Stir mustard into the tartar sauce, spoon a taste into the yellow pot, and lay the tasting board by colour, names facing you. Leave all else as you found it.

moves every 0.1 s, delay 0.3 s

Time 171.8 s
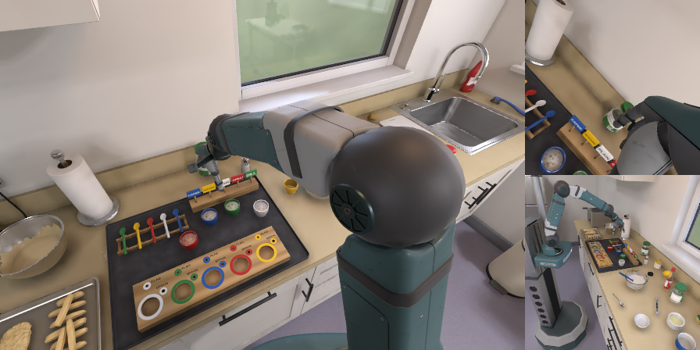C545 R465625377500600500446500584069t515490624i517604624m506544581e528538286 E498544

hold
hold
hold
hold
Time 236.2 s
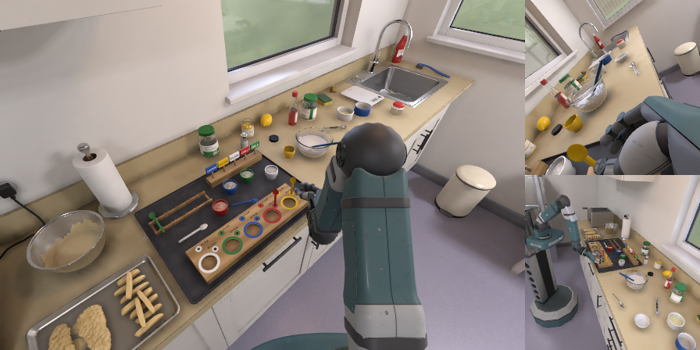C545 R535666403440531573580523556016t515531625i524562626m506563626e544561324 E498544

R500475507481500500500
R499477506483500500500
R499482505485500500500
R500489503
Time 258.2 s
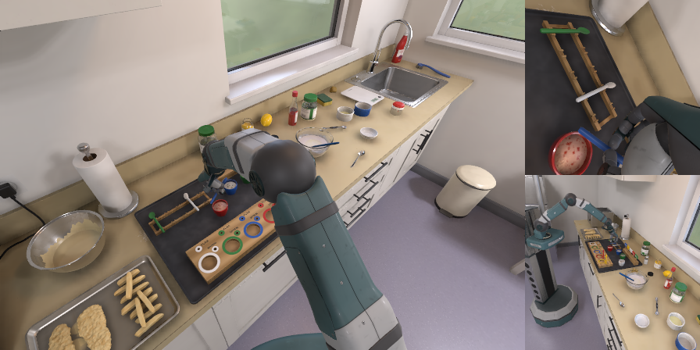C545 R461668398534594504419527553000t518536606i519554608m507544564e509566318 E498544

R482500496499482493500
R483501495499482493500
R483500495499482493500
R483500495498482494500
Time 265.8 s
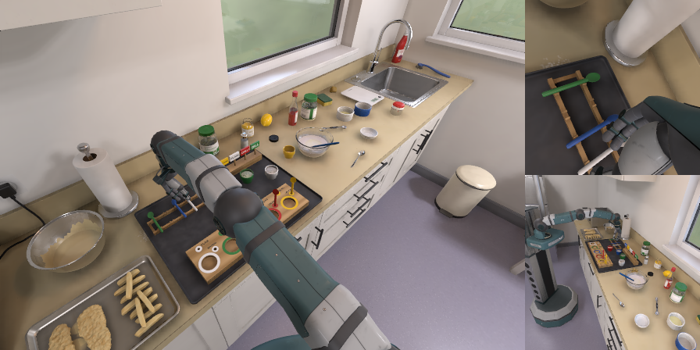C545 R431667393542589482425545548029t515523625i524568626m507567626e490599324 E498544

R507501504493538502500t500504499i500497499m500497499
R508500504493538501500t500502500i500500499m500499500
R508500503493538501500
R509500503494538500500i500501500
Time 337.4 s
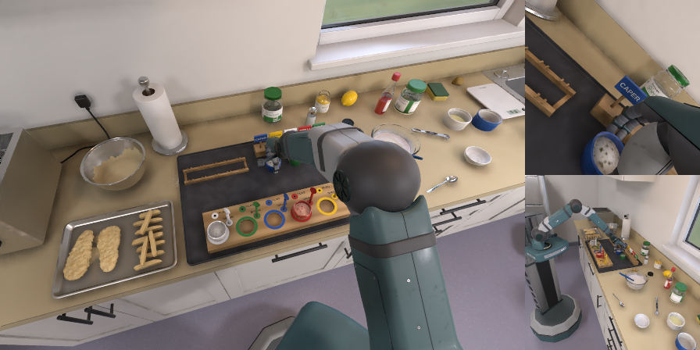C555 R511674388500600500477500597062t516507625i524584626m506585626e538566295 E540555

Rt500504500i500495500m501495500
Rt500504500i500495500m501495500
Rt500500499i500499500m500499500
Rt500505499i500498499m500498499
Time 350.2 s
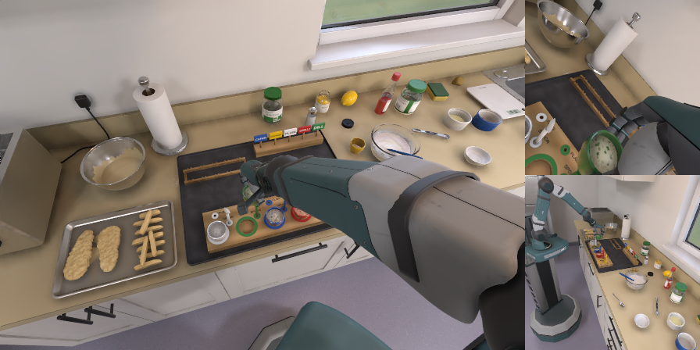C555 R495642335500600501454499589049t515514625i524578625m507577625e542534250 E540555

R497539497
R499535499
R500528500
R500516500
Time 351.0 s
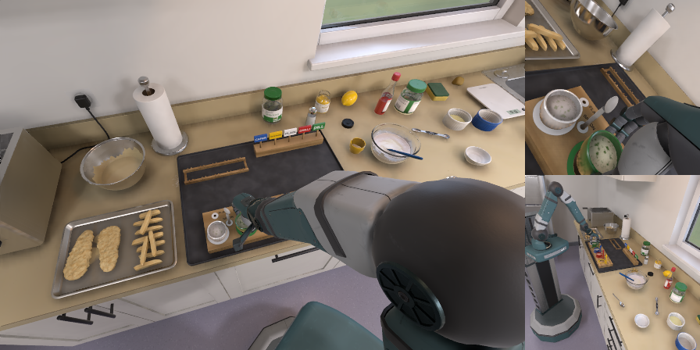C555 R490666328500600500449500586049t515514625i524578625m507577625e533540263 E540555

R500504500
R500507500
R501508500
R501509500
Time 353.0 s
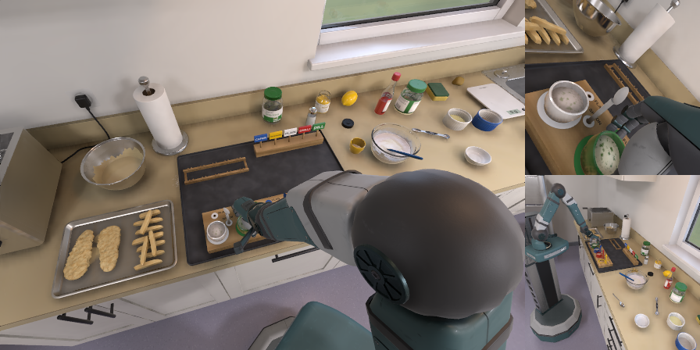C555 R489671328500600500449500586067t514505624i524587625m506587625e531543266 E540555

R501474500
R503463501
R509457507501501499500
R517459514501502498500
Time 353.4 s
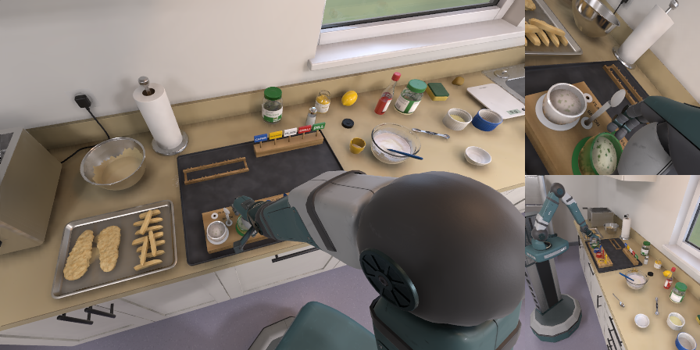C555 R490669328500600500449500586068t515505624i524588625m506588625e532542265 E540555

R528469523501505498500
R537479530501508498500
R543489534501510498500
R546495536501510498500
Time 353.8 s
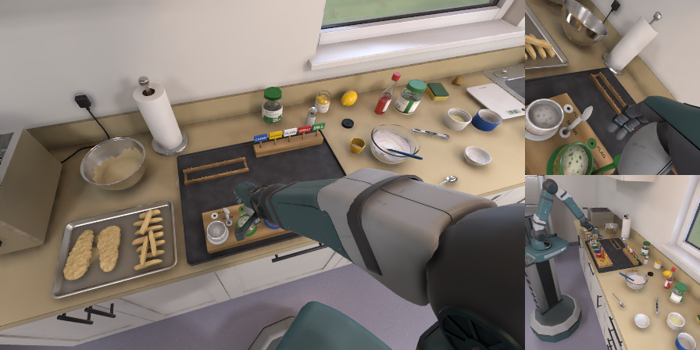C555 R493653331501600502450499586068t515505624i524588625m506588625e539536255 E540555

R547499537501510498500
R547500537501510499500
R548501537500510499500
R548500537500510499500
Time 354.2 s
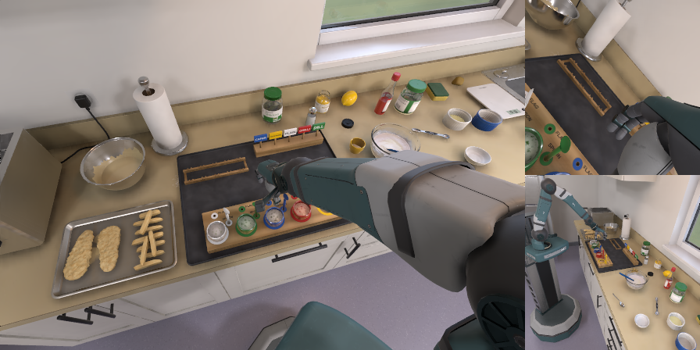C555 R509647344504600502461499592068t515505624i524588625m506588625e544535256 E540555

R548500537501509499500
R548500537501508498500
R548500537501508498500
R548501536501508499500
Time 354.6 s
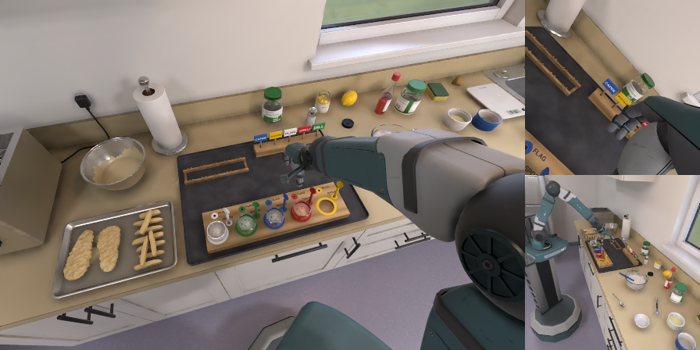C555 R527647359505600501475500597068t515505624i524588625m506588625e547538264 E540555

R548501536501507499500
R547500536500507498500
R547499537500506498500
R547500536501506499500
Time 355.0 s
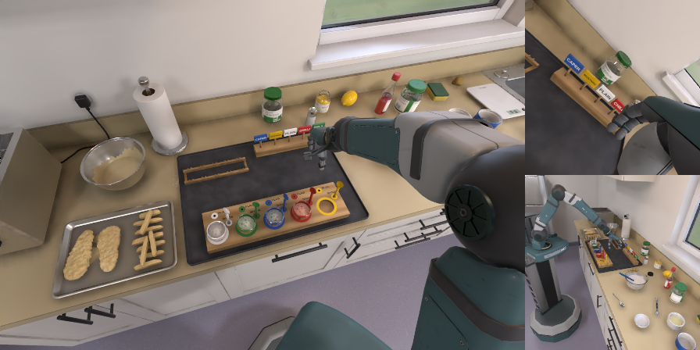C555 R546647374507600501486500599068t515505624i524588625m506588625e552543273 E540555

R547500536501506499500
R546501536501505499500
R545505535501504498500
R544511534501504498500
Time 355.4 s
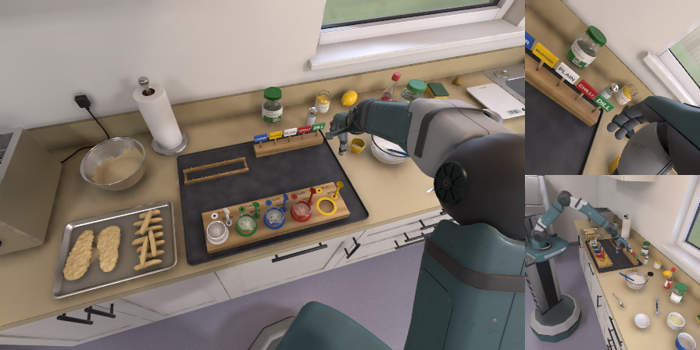C555 R564647389509600500495500600068t515505624i524588625m506588625e559551283 E540555

R538519529501502498500
R530526523500501498500
R519528514500500498500
R509525507
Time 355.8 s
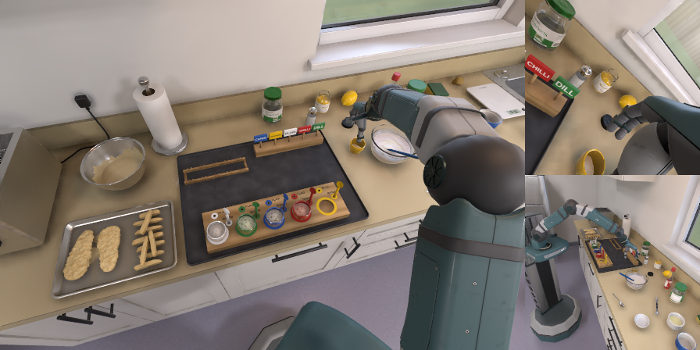C555 R583649403511599500502500600068t515505624i524588625m506588625e566563294 E540555

R503515502
R501506500
hold
hold
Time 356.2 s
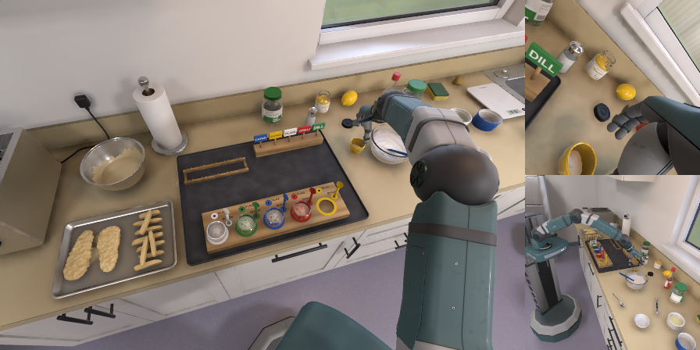C555 R591660410514599499503501600068t515505624i524588625m506588625e570575301 E540555

R500504500
R501510501
R501518502
R501522502
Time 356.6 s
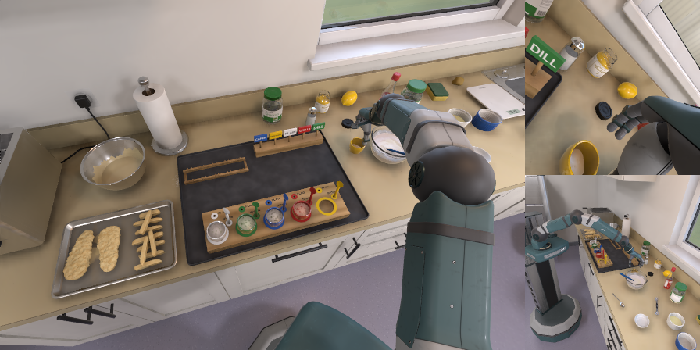C555 R591661410514599499503500600068t515505624i524588625m506588625e570576301 E540555

R500522501
R500520500
R500517500
R500514500
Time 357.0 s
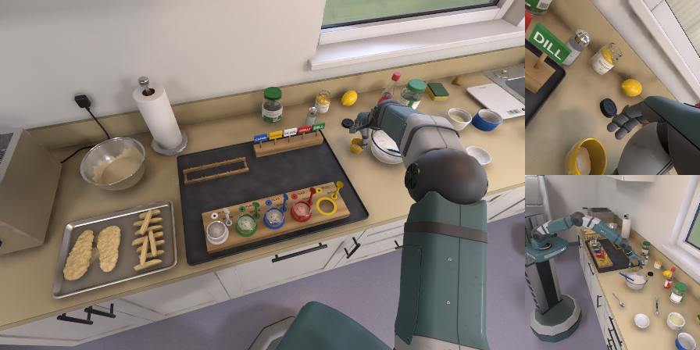C555 R592667411514599499503500600068t515505624i524588625m506588625e570579303 E540555

R500508500
hold
hold
hold
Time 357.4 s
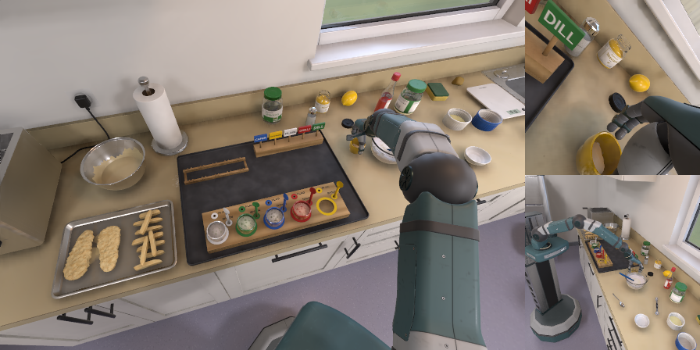C555 R592675411514599499503500600068t515505624i524588625m506588625e571583305 E540555

hold
hold
hold
hold
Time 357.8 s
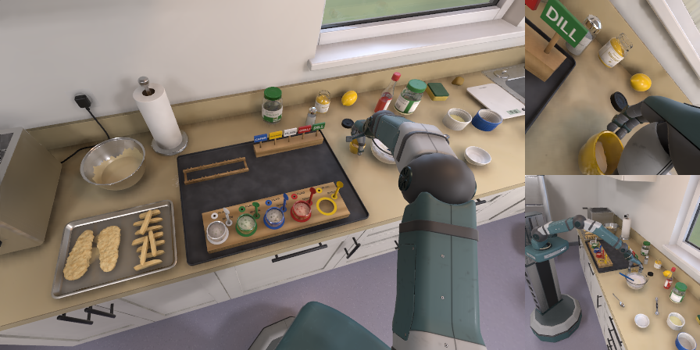C555 R592676411514599500503500600068t515505624i524588625m506588625e571584305 E540555

hold
Rt500505500i500494500m500495500
hold
Rt500505500i500494500m500495500
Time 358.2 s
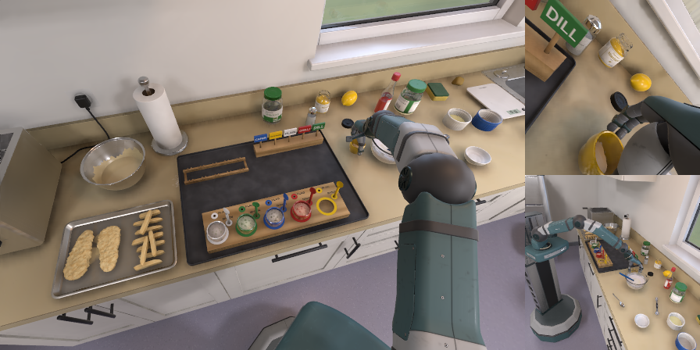C555 R592675411514599500503500600068t515505624i524588625m506588625e571583305 E540555

Rt500504500i500495500m500495500
Rt500504500i500495500m500495500
Rt500504500i500495500m500495500
Rt500504500i500495500m500495500
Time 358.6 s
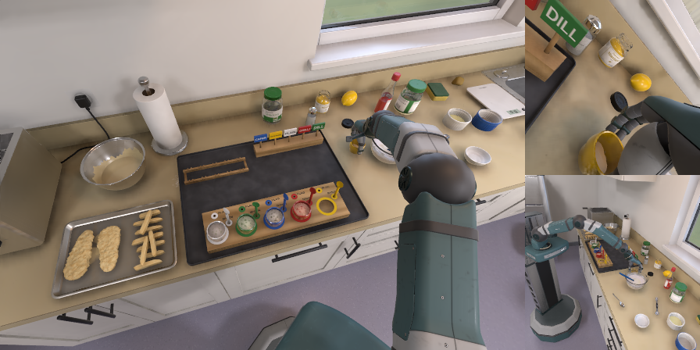C555 R592675411514599500503500600059t515509624i524583625m506583625e571583305 E540555

Rt501500500i499500500m500500501
Rt501505500i499499500m500499500
Rt501509499i499497500m500497499
Rt500511499i500495500m500496499
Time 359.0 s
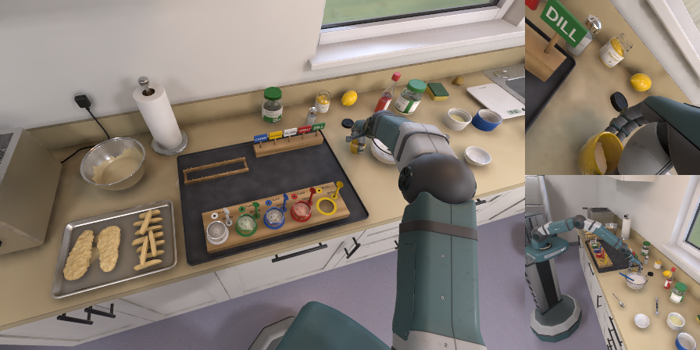C555 R592675411514599500503500600051t515512624i524578625m506578625e571583305 E540555

Rm500496499
R500498500t500511499i500493499m500494499
R500494500
R500484500
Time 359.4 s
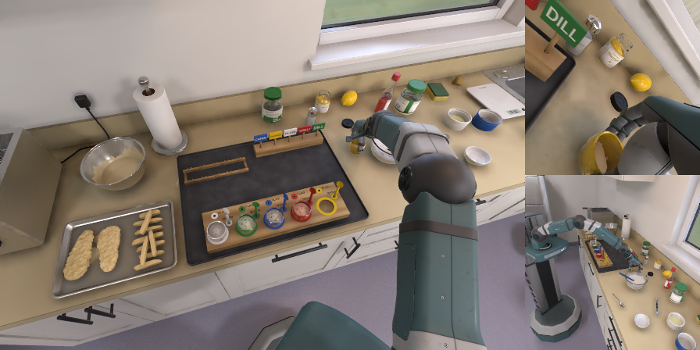C555 R592675411514599500503500600050t515513624i524578626m506578625e571583305 E540555

R500471500
R500457500
R500448499
R498445495
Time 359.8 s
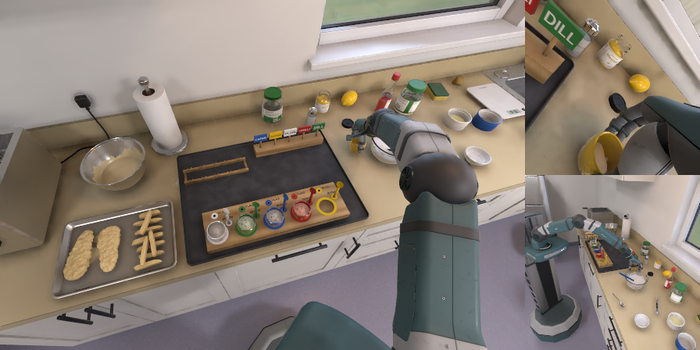C555 R592673411514599499503500600049t515513624i524577625m506578625e571582304 E540555

R494449488500499500500
R487460477
R480472466500498500500
R474484457500497500500
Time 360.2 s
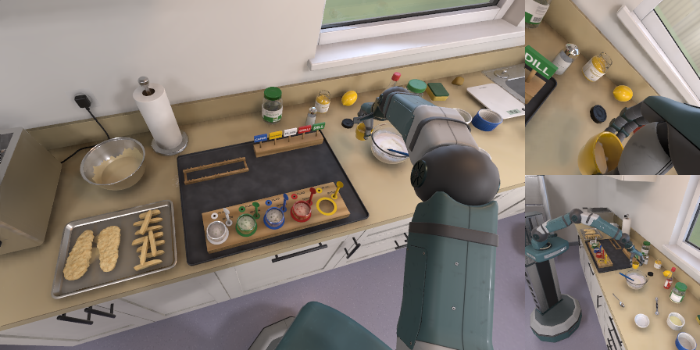C555 R591653410514599500503500600049t515513624i524577625m507578625e570572300 E540555

R471494451500497500500
R470499449499496500500
R470500449499496500500
R469500450499496500500
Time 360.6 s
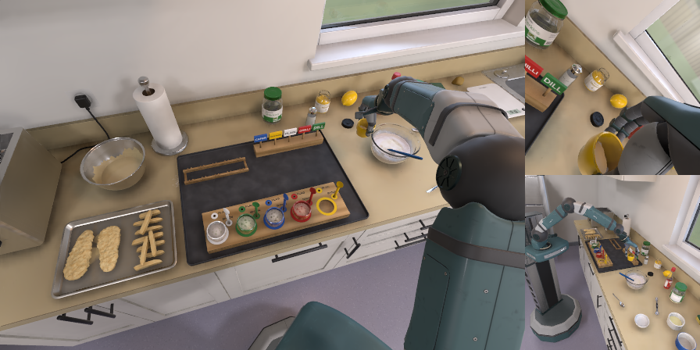C555 R584641398514599501500499600049t515513624i524577625m507578625e565556288 E540555

R469501449499496500500
R469501449499495500500
R469500449499495500500
R470503452499495500500
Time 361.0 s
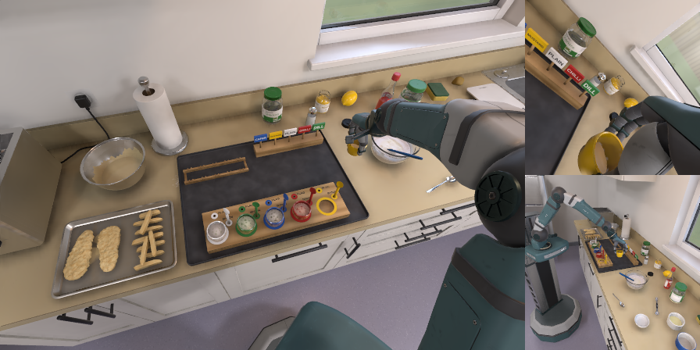C555 R572641377514599502495499600049t515513624i524577625m507578625e560543272 E540555

R472509456499495500500
R477519465499496500500
R484529477499497500500
R491537488
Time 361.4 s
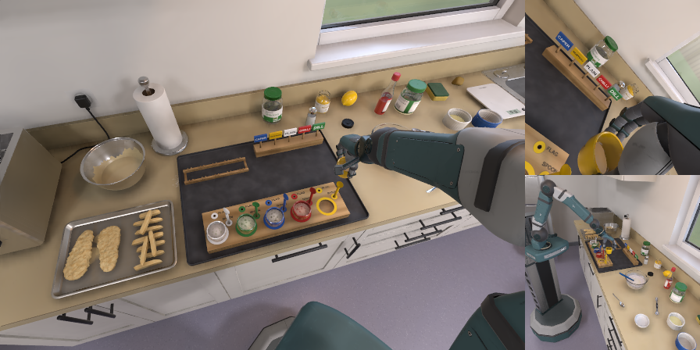C555 R560641357514599503487499599049t515513624i524577625m507578625e556535257 E540555

R496541496
R498539499
R499535500500500500500
R499525500
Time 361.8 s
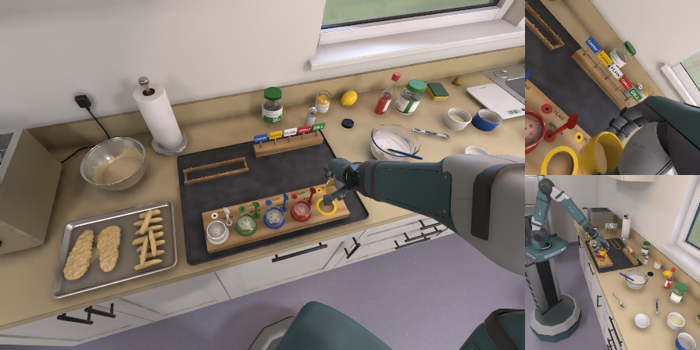C555 R554652346514599503483500598049t515513624i524577625m507578625e554535257 E540555

R500512500
hold
hold
hold
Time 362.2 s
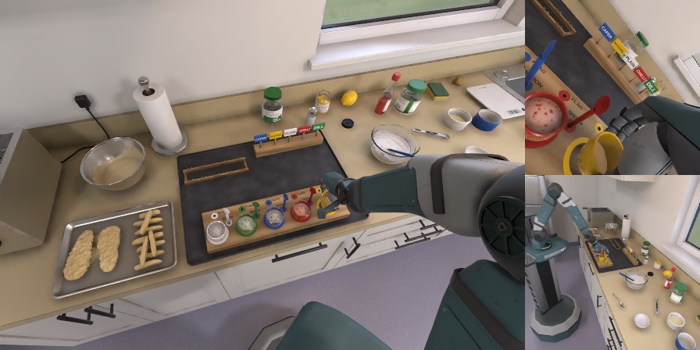C555 R553666345514599502483500598049t515513624i524577625m507578625e554540268 E540555

hold
hold
hold
hold
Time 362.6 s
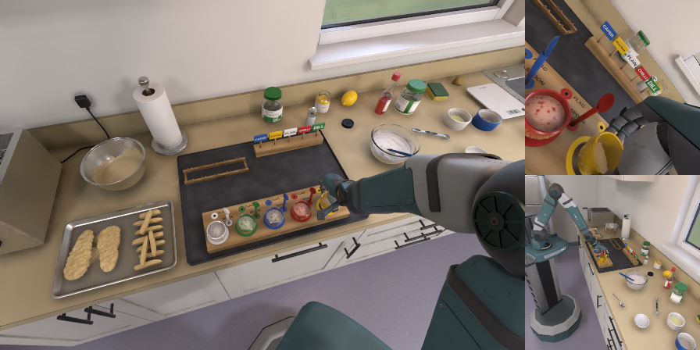C555 R553667346514599503483500598049t515513624i524577625m507578625e554540268 E540555

hold
hold
R500501500
R499504500
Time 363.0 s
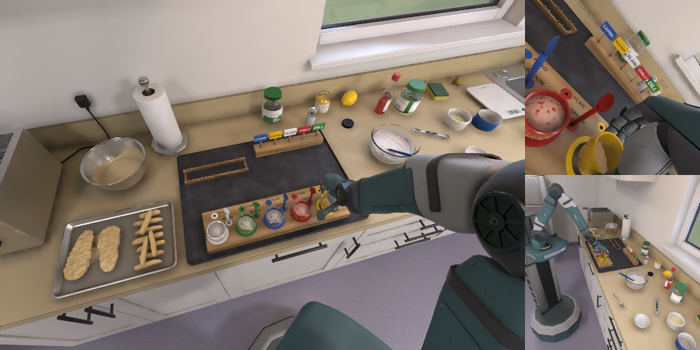C555 R553667346514599503483500598049t515513624i524577625m507578625e554540268 E540555

R499507500
R499508500
R499508500
R499507500
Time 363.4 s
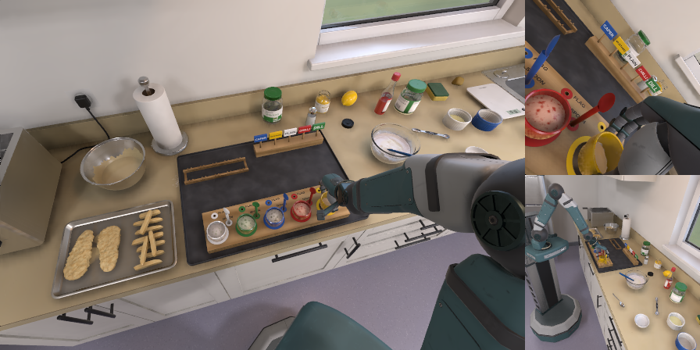C555 R553667346514599503483500598049t515513624i524577625m507578625e554541269 E540555

R500504500
hold
hold
hold
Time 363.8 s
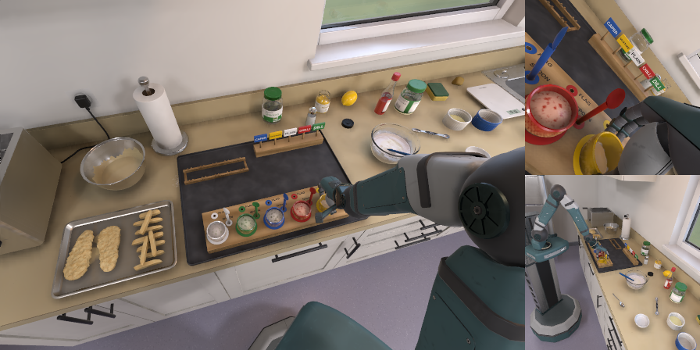C555 R553671346513599503482500598049t515513624i524577625m507578625e554542272 E540555

Rt500506500i500497500m500497500
Rt500501500i500500501m500499500
Rt500498500i500502500m500502500
R500501500t500496500i500504500m500504500
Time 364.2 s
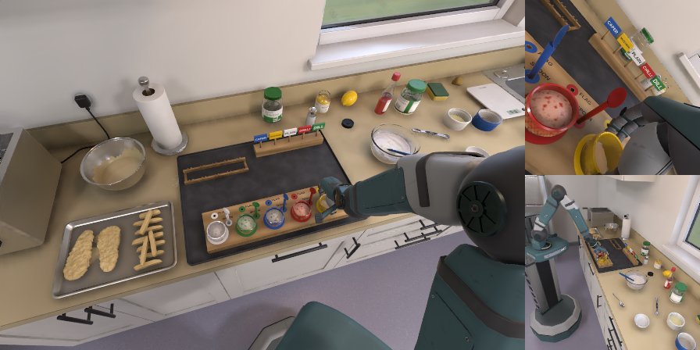C555 R553671346513599503482500598049t515513624i524577625m507578625e554542272 E540555

Rt500491499i500511499m500511499
Rt500492500
Rt500496500i499506500m500506500
hold
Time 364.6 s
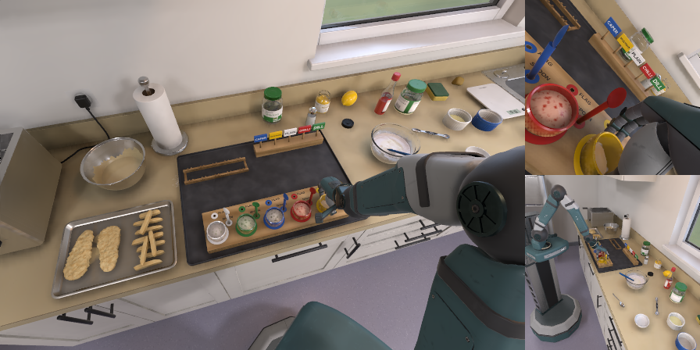C555 R553671346513599503482500598054t515511625i524579626m507580626e554542272 E540555

R500497500t500502500
R500492500
R500482500500500500500
R500470500
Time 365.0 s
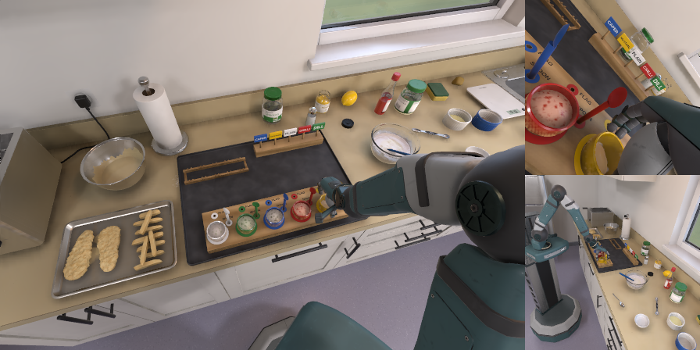C555 R553671346513599503482500598070t515504624i524588625m507589625e554542272 E540555

R498462504500502502500
R496460512500504504500
R496469514500505504500
R498484509
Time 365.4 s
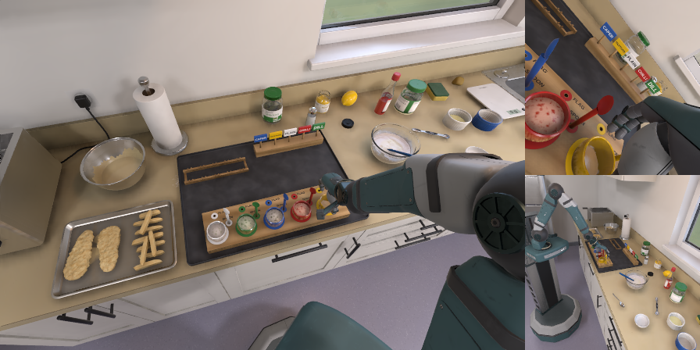C555 R553664346513599503482500598068t515505624i524588626m507589626e554539267 E540555

hold
hold
hold
hold
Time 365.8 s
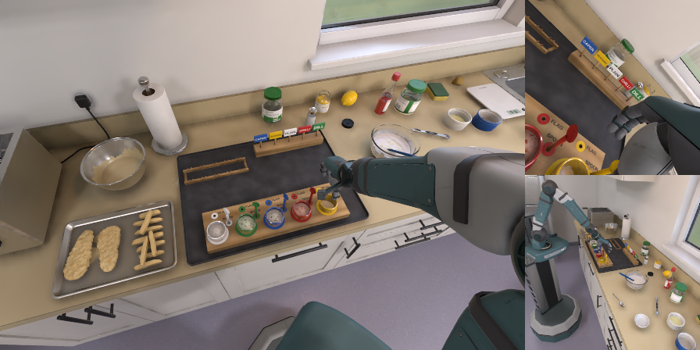C555 R551652350509600502488499599068t515505624i524588626m507589626e554536260 E540555

R493493518500502503500t501506500i500495500m500494500
R487487537500504505500t501512500i500489500m500488500
R483488549500505507500t500512500i500489500m500488500
R482494551500505507500t500511500i500489500m500488500
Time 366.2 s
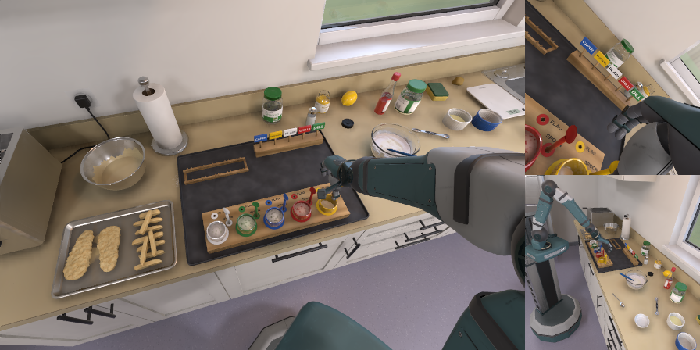C555 R551652350509600502488499599068t515505624i524588626m507589626e554536260 E540555

R481497551501506507500t500509500i500495500m500494500
R481499552501506507500t500502500i500494500m500495500
R481500552501506506500t500503500
R481500552501505506500t500501499m500497499
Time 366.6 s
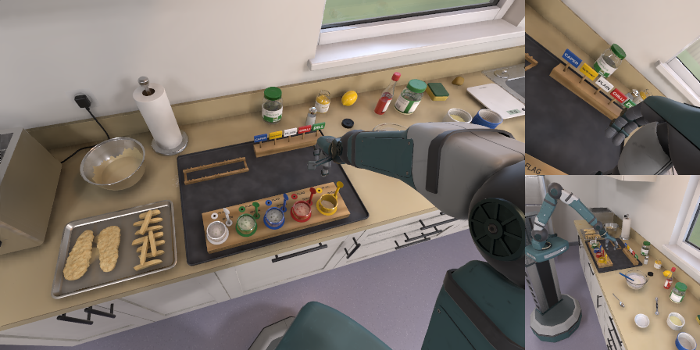C555 R545648367501600501494499600044t515517624i524576626m507576626e552541269 E540555

R482500552501506506500t500506499i500496499m500496499
R482500551500506507500t500501500i500499500m500499500
R482501549500507507500t500504500i500497500m500498500
R484503544501507507500t500499500i500502500m500502500
